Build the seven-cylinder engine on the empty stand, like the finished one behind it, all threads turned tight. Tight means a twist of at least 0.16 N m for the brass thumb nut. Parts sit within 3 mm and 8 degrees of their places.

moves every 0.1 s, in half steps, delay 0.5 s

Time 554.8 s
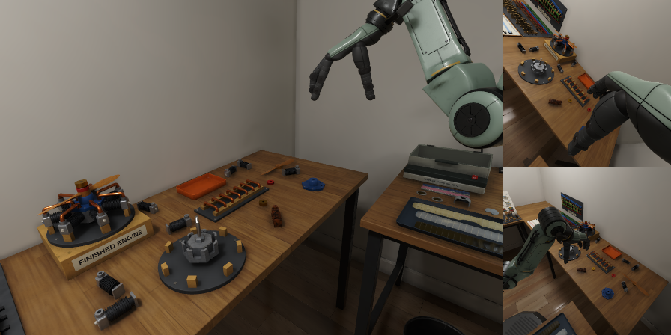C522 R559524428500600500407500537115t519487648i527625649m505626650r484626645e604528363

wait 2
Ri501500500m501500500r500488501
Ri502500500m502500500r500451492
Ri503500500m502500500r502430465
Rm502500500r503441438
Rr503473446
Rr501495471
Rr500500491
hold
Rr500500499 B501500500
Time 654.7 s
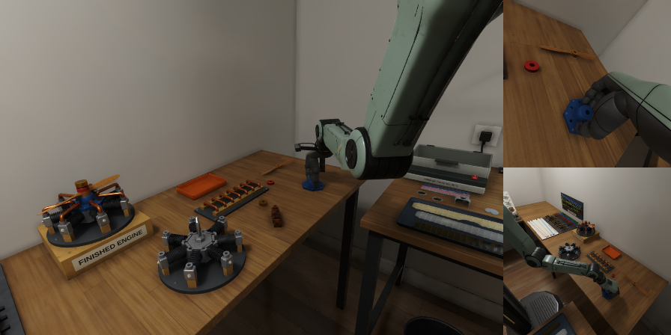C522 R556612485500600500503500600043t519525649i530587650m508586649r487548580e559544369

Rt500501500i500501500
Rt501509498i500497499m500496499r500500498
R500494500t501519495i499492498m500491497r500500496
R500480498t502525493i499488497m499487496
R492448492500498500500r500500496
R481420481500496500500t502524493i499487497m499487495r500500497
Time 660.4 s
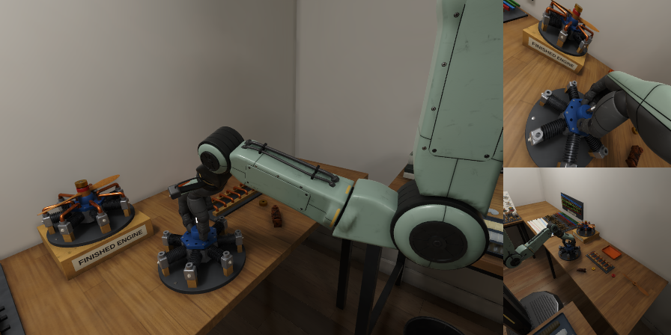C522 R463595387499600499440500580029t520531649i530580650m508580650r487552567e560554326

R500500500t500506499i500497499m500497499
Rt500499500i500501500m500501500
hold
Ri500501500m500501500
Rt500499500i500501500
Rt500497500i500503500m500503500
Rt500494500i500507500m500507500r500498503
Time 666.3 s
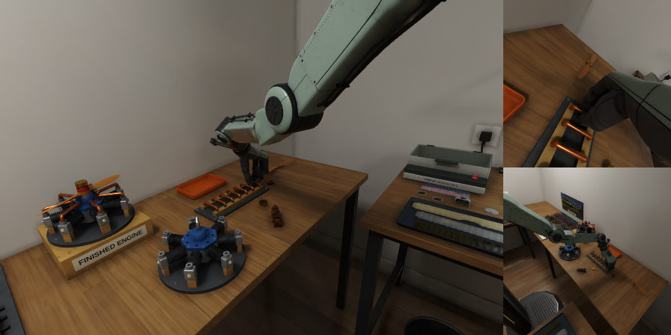C522 R497609484500600500566500575007t519542649i531567650m508568650r487548579e522524388

R500498500i498490496r500500497
R500490500r500500497
R500480498500498500500r500500497
R496462494500494500500r500501497
R493446488500490500500r500501497
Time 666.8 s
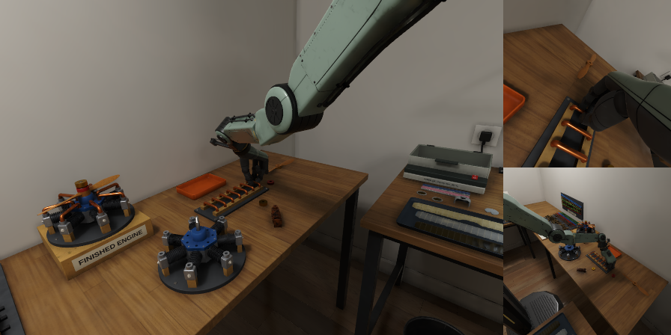C522 R497609484500600500566500575003t519544648i531566650m508567649r487549576e522524388

R491442482500484500500
R487452473500474500500r500501497
R482462463500466500500
R480468457500460500500
R474478443498446500500r500502499
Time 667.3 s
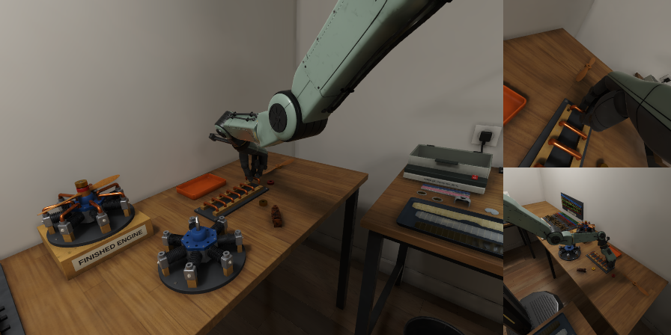C522 R496603483500600500564500577003t519544648i531566650m508566649r487549572e523527385

R465490429498434500500
R461498422500426500500
R458500418500422500500
R460502416498422502500
R460502420498424502500
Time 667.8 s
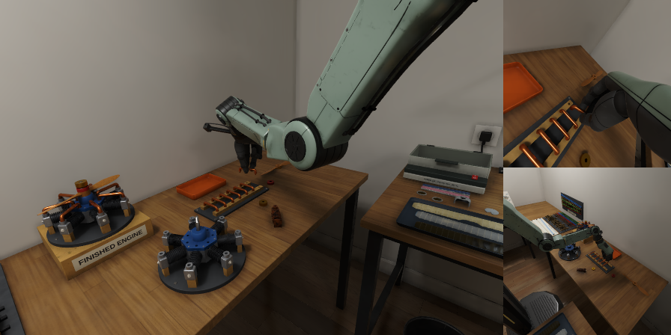C522 R492591474500600501537499593003t519544648i531566650m508566649r487550568e529538373

R461502422498424502500
R460502420498424502500
R458502418498424502500
R456500416498420500500
R456500412498416500500
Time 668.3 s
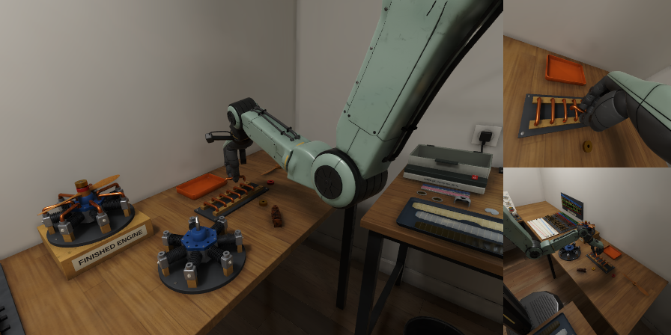C522 R481590451501600500467500595003t519544648i531566650m508566649r487552567e540548355

R454502410498414502500
R452502408496412502500
R456502412496416500500
R461500422496426500500
R469504439496444500500
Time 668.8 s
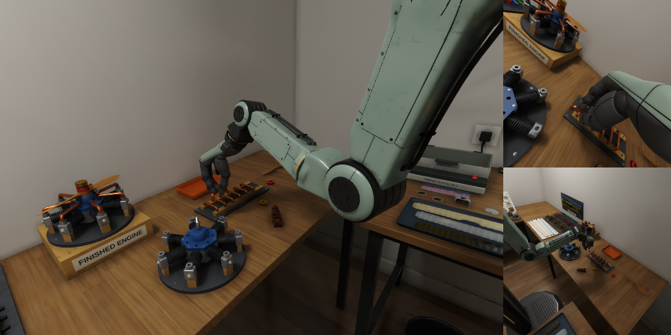C522 R470590429501600501412500547003t519544648i531566650m508566649r487552567e544550348

R480510463498464500500
R491516480498480500500
R496514494
R498510500
R500506500
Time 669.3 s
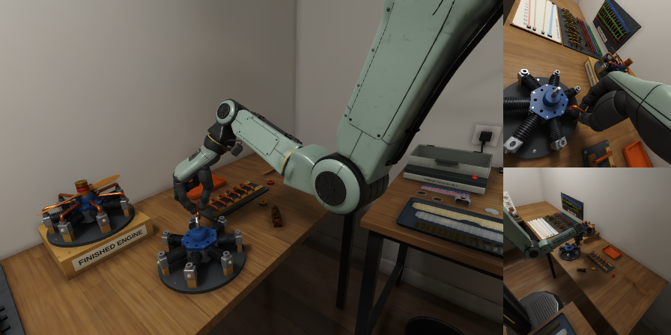C522 R458590405500600501403500474003t519544648i531566650m508566649r487552567e539549351

hold
R500502500
hold
hold
hold
